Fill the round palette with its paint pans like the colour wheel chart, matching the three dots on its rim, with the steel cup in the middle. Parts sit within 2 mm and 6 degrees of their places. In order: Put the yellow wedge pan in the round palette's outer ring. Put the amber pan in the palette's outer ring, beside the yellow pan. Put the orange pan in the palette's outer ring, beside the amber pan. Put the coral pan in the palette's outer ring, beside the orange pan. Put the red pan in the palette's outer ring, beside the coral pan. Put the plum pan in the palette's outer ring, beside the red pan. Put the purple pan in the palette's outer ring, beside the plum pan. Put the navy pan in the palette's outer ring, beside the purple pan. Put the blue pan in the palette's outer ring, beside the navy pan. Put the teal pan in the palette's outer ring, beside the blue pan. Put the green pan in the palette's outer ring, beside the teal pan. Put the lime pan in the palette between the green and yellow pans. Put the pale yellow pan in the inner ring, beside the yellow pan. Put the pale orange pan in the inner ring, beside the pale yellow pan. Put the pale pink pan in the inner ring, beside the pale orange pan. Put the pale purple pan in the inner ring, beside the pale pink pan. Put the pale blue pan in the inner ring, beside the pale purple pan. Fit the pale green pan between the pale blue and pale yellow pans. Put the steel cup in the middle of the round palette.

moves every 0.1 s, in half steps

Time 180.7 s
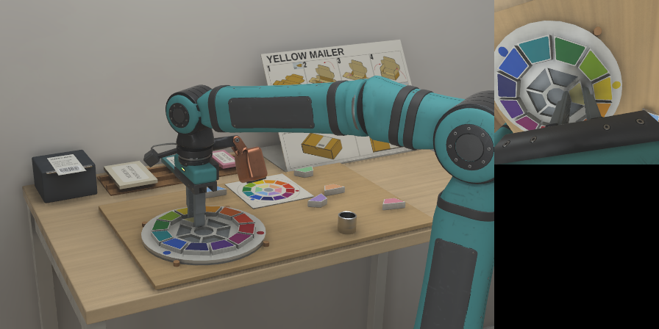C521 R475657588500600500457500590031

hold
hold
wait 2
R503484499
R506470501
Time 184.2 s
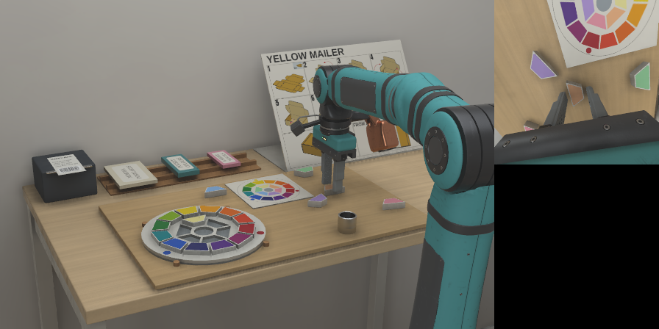C521 R548657633500600500458500591036

hold
hold
R501500498500500500463
hold
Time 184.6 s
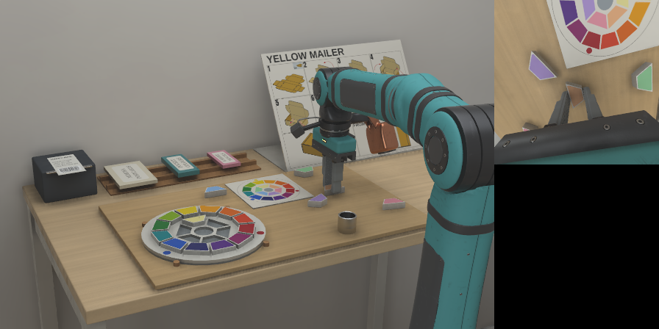C521 R548658633500600500458500591024

R501498498
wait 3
R501484498
R498472495500498500500
R484460486500484500500
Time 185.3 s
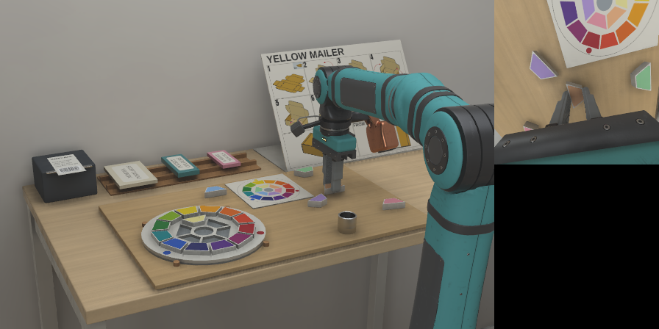C521 R548657632500600500458500591023

R467456472500466500500
R440460453500440500500
R417466437500420500500
R397474421500402500500
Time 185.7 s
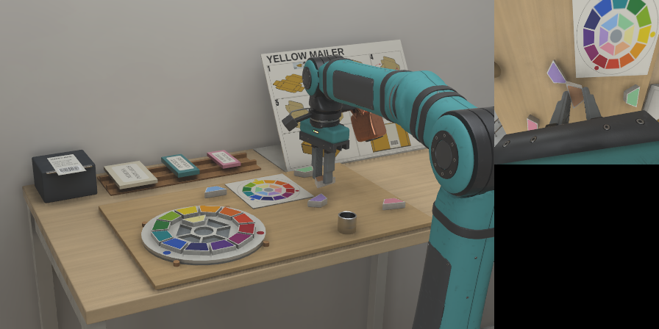C521 R540651627500600500436500577023

R385480414500390500500
R379486409499384502500
R375490407499380502500
R376494405499380502500
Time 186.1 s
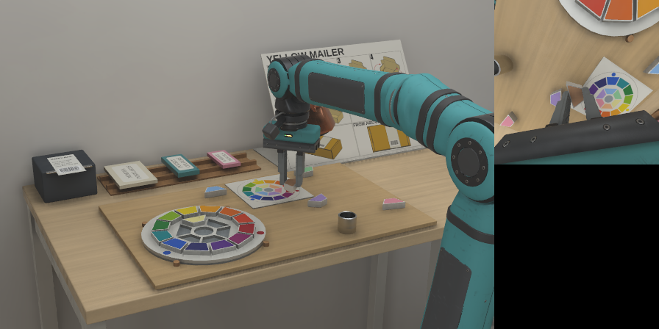C521 R521648614501600500403501526023

R376498405499380502500
R376502405499380502500
R378506406497382501500
R387508415497390501500
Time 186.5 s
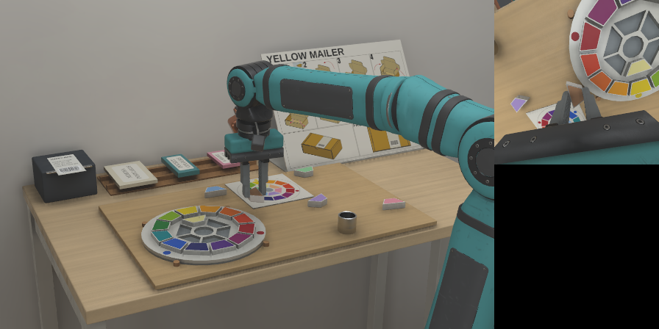C521 R502648599501600501408501461023

R401510423497404501500
R420512438499424502500
R440514453499442502500
R461516469499462502500
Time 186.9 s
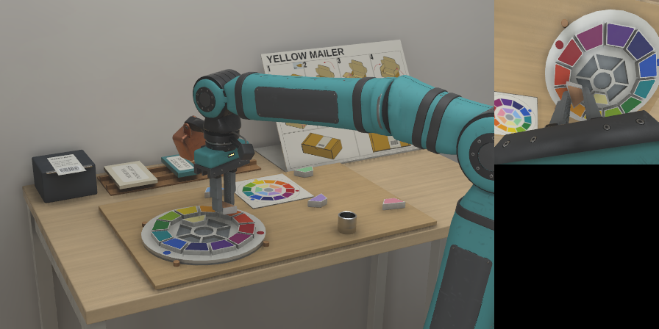C521 R488650589501600501435501424023

R480514482499478502500
R491510491
hold
hold
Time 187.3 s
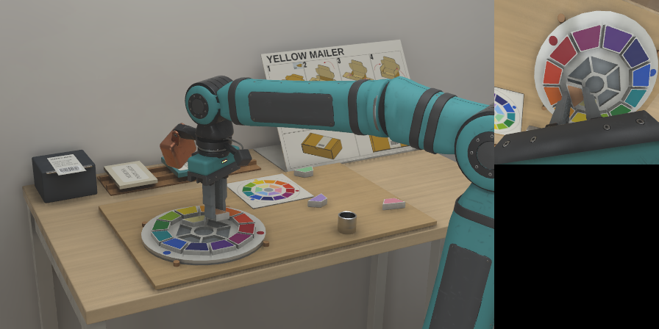C521 R485652587500600500443500418023

R501498498
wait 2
R503506499
R503514499
R503520499
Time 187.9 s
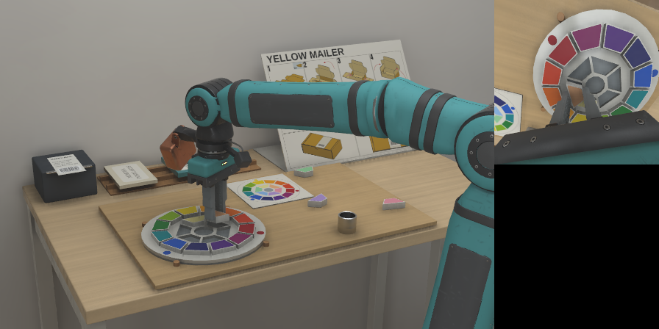C521 R485654587500600500443500418023

R501520498
R502516496
R502512496
hold
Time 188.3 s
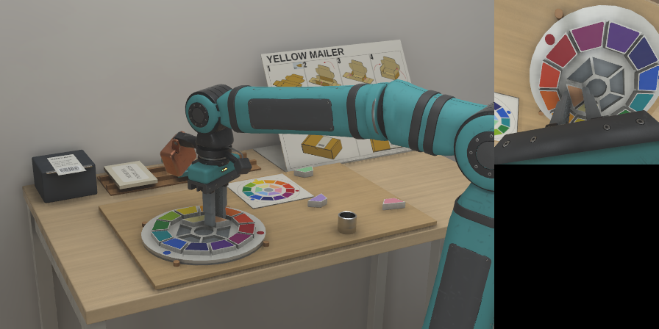C521 R485657587500600500443500418023

R501504498
R501500498
hold
hold
R501498498500500500510
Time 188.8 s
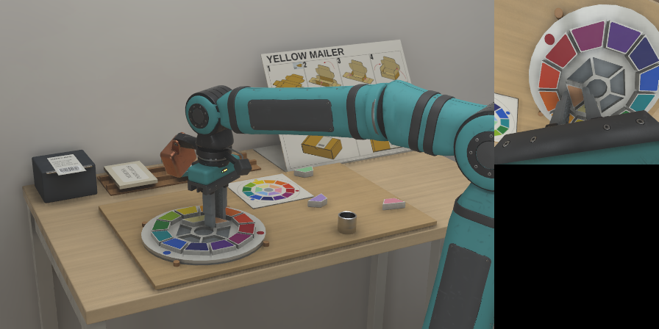C521 R485657587500600500443500418024

R501498498500500500509
hold
R503498499
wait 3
R501484498
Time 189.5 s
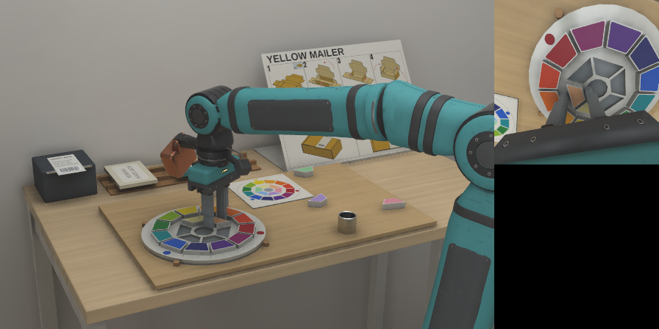C521 R485657587500600500443500418032

R504472500500502500500
R524464504500516500500
R552466512500534500500
R584472522500558500500
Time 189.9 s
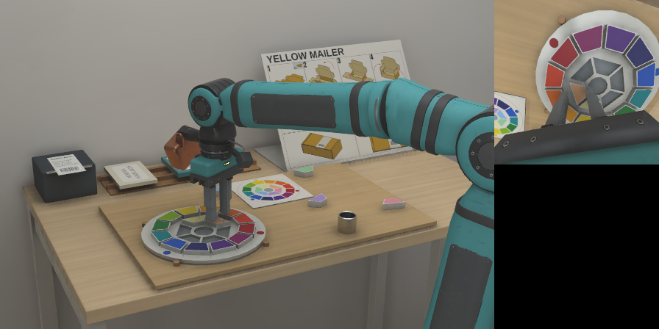C521 R487653587500600500438500422032

R611478530500578500504
R635484536500594500500
R649488540500604500500
R657490541500610500500
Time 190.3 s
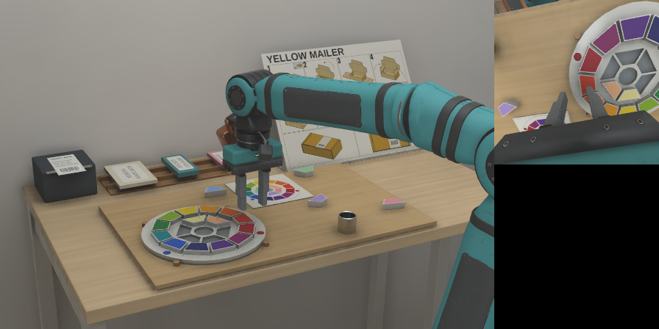C521 R506650593499600500409499458036

R659494542501612498500
R660496543501612498500
R660498545502612496500
R660500545502612496500
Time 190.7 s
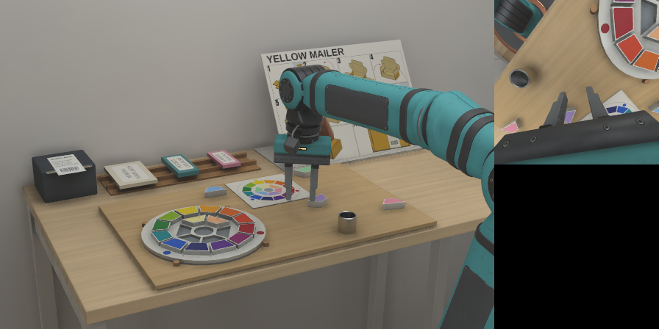C521 R531650600499600499402499518036

R660502545502612496500
R660504543501612498500
R659506542501610498500
R647508539499602497500
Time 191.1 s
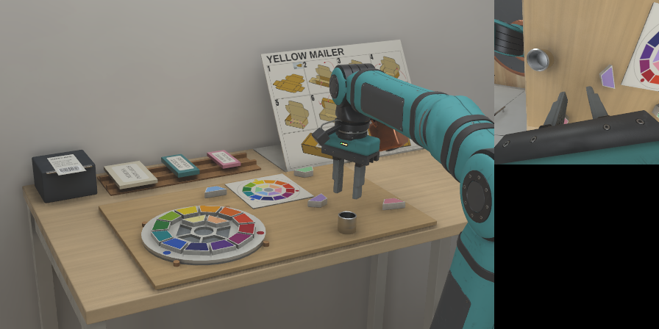C521 R556650607498600500430499571036

R629512536500590496500
R603514529500572496500
R578514522500554496500
R552512512501536498500
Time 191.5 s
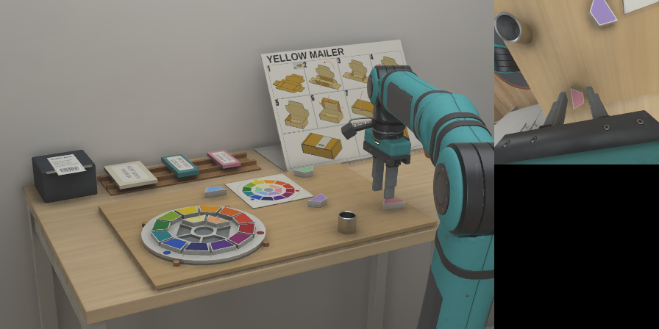C521 R574652612499600500467500594036

R530512507501522498500
R514508502
R506504501
hold
